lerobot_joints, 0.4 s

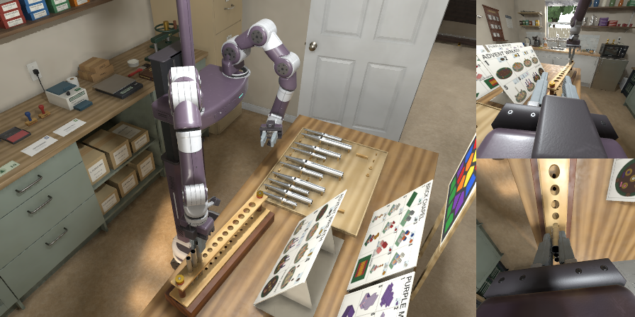R joints 51 58 9 82 -4 28 39, 354 -570 213, 1 -7 -100, 100 5 1, 16. L joints -1 52 68 73 -75 -98 -21, 334 -30 269, 27 -96 8, -95 -28 -13, 31. Torso joints 974. Base. Camera 810 -1109 1147, -38 67 -63, 87 49 0
{"right_j1.pos": 51.5, "right_j2.pos": 58.0, "right_j3.pos": 9.1, "right_j4.pos": 81.5, "right_j5.pos": -4.0, "right_j6.pos": 27.8, "right_j7.pos": 39.1, "right_grip.pos": 17, "left_j1.pos": -0.8, "left_j2.pos": 52.3, "left_j3.pos": 68.4, "left_j4.pos": 73.2, "left_j5.pos": -75.1, "left_j6.pos": -98.4, "left_j7.pos": -21.1, "left_grip.pos": 33, "t1.pos": 973.9, "forward.pos": 0.0, "left.pos": 0.0, "turn_left.pos": 0.0}

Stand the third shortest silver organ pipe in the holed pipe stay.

{"right_j1.pos": 51.5, "right_j2.pos": 58.3, "right_j3.pos": 9.2, "right_j4.pos": 81.4, "right_j5.pos": -3.9, "right_j6.pos": 27.6, "right_j7.pos": 39.0, "right_grip.pos": 36, "left_j1.pos": -0.8, "left_j2.pos": 52.3, "left_j3.pos": 68.4, "left_j4.pos": 73.2, "left_j5.pos": -75.1, "left_j6.pos": -98.4, "left_j7.pos": -21.1, "left_grip.pos": 33, "t1.pos": 974.0, "forward.pos": 0.0, "left.pos": 0.0, "turn_left.pos": 0.0}
